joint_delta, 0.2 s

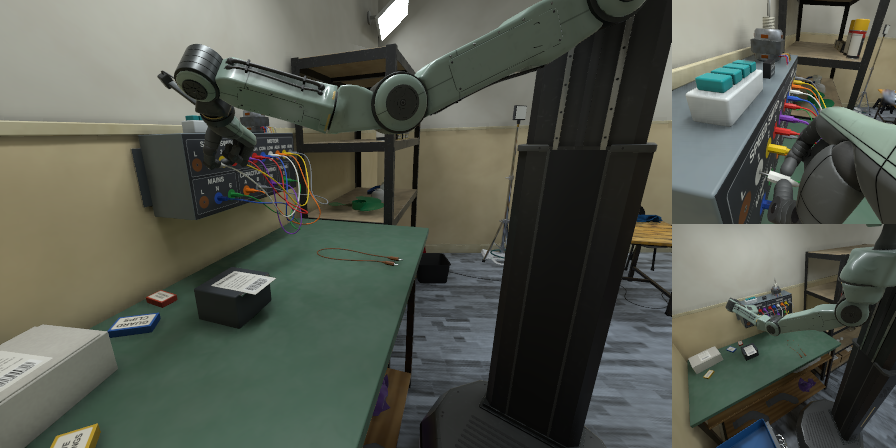R joints 41 59 48 -52 -100 121, 519 -632 1107, 8 -53 -84, -96 -27 7, 0, tips 23 42 128, 25 67 131, 8 54 76, -13 52 67. Torso joints 687. Base. Camera 868 90 1173, -69 -67 -28, -69 73 -3

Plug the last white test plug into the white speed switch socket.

R501506490501503502501t501504498i500496498m500500500r500500500 B500500500
